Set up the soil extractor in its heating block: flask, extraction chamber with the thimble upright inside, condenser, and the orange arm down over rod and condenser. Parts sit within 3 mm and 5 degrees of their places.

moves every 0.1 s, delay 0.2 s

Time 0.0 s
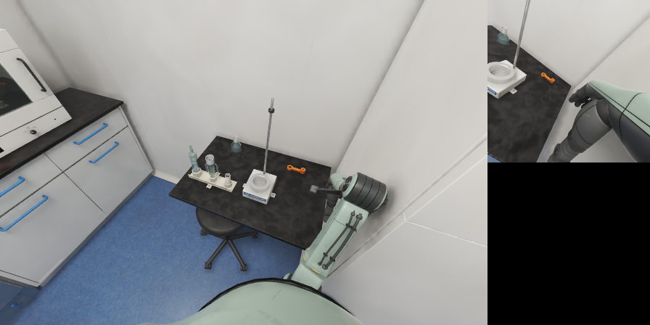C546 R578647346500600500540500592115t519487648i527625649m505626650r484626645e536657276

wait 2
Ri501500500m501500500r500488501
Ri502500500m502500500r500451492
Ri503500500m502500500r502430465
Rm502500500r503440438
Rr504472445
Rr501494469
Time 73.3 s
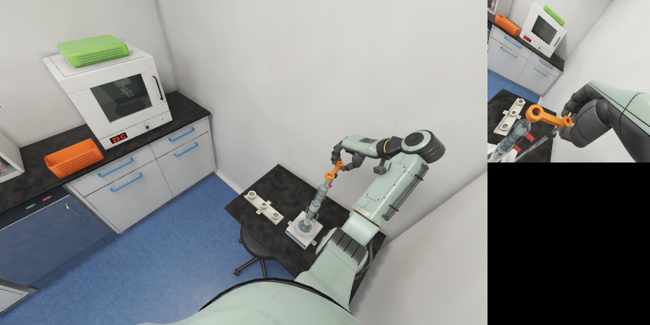C546 R596635379495598518452482586017t520536648i531572650m508572649r487551567e565631296

R500507499
R499508499
R500509500
R500510500
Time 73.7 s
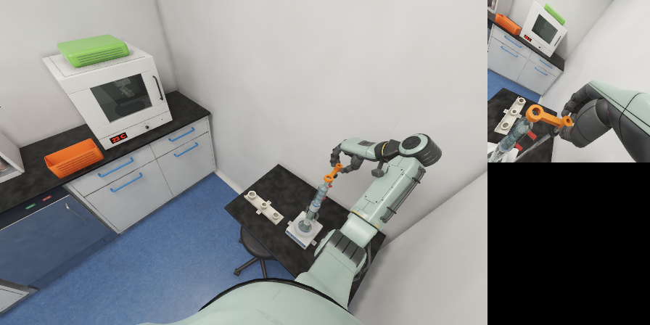C546 R596638379495598518452482586017t520536648i531572650m508572649r487551567e564632295

R500511500
R500510500
R500507500
R500504500
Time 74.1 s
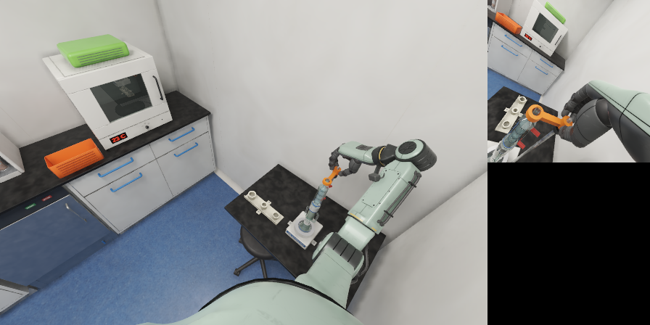C546 R596643379495598518452482586017t520536648i531572650m508572649r487551567e562634294

hold
hold
R499500500t501508498i499496499m500497499
R500499500t501500500i500499500m500499500
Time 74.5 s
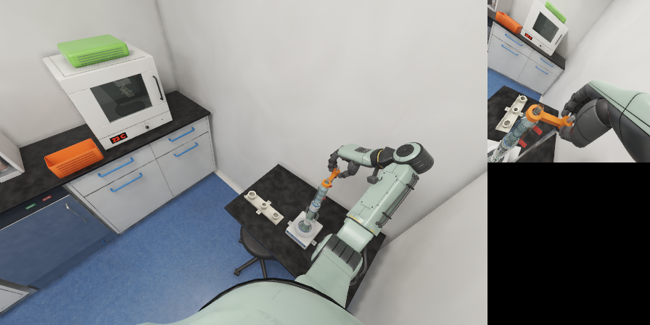C546 R596644379495598518452482586017t520536648i531572650m508572649r487551567e562634294

R500499500t500499500i500501500m500501500
hold
Rt500500499i500501500m500501500
Rt500499500i500501500m500502500
Rt500496500i500506500m500506500r500500501
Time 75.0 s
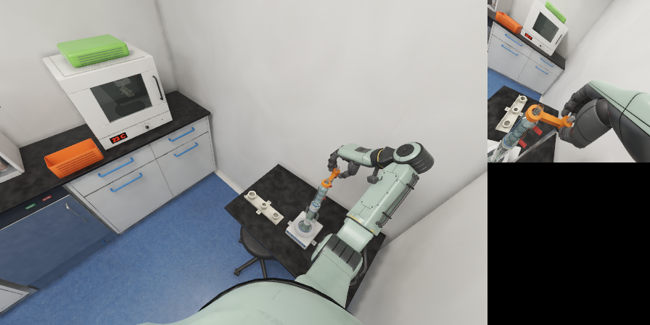C546 R596644379495598518452482586020t520534649i531574650m508574650r487551567e562634294

Rt500492500i500510500m500510500r500498506
Rt500490500i499512500m500512500
Rt500489500i499512500m500512500r500499506
R500493500t500489500i500511500m500511500r500499507
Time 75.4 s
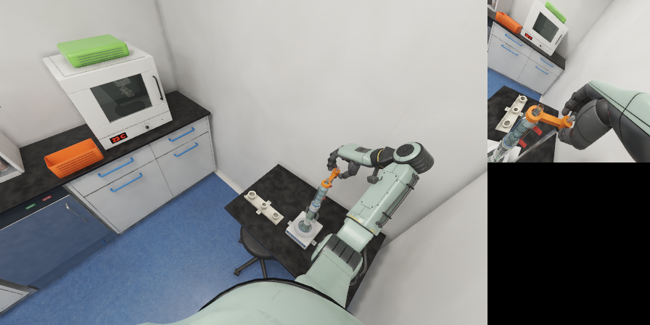C546 R596644379495598518452482586033t520529649i531581650m508581650r487550571e562634294

R500485500t500489500i500511500m500511500
R499476500500501500500t500490500i500510500m500510500r500499504
R498469500t500494500r500500502
R493462502502505499500
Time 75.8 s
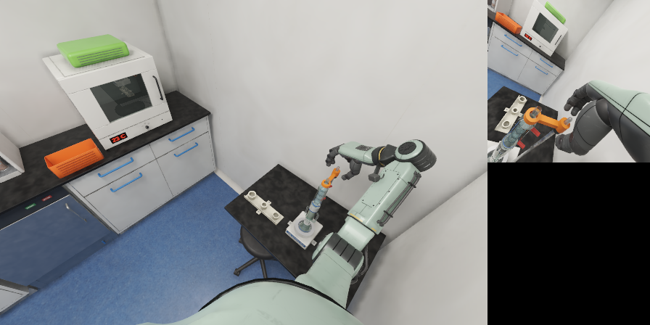C546 R596639379495598518452482586061t519515649i531596650m508596650r487548578e564632295

R487458504505511497500
R483459505507514496500
R482462505507514495500
R486470504505511496500
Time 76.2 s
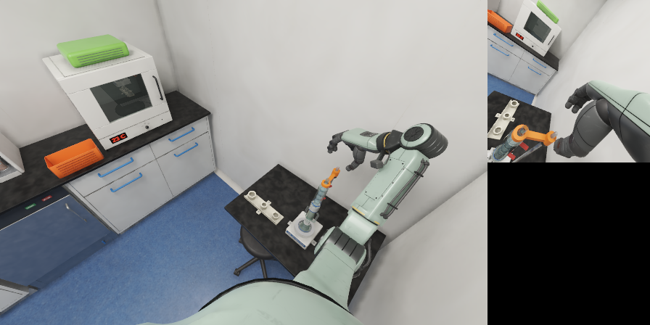C546 R592622380501597523462479590070t519511649i531600650m508600650r487549580e562631297

R491480503503508498500
R496490502502504499500
R500497501
hold
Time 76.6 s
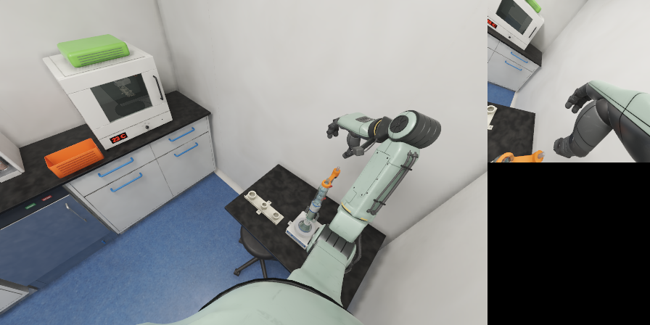C546 R587610382510595529474474593070t519511649i531600650m508600650r487549580e559632300

hold
hold
hold
hold
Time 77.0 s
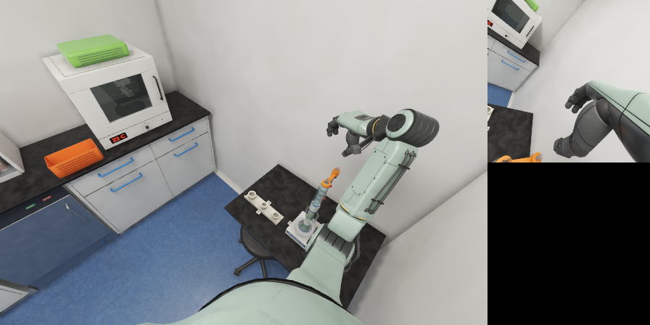C546 R587610382510595530475474593070t519511649i531600650m508600650r487549580e559632300

hold
hold
hold
hold
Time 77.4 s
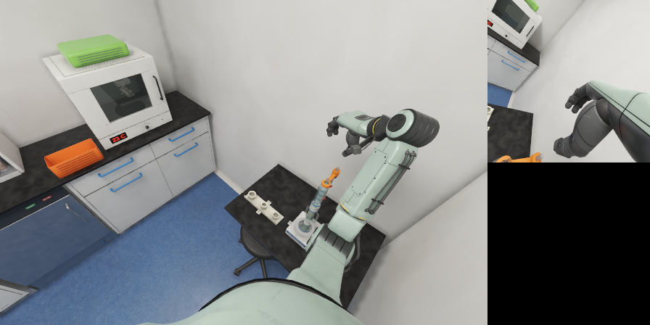C546 R587610382510595530475474593070t519511649i531600650m508600650r487549580e559632300

hold
hold
hold
hold
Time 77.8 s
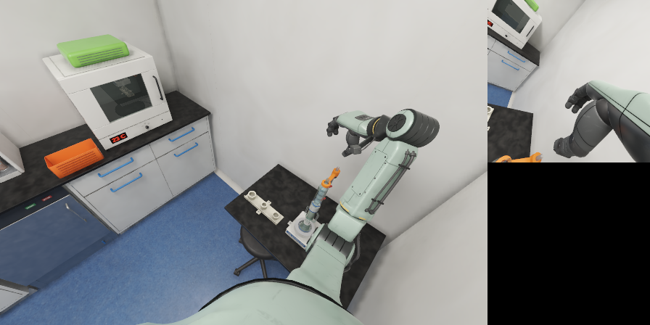C546 R587610382510595530475474593070t519511649i531600650m508600650r487549580e559632300

done
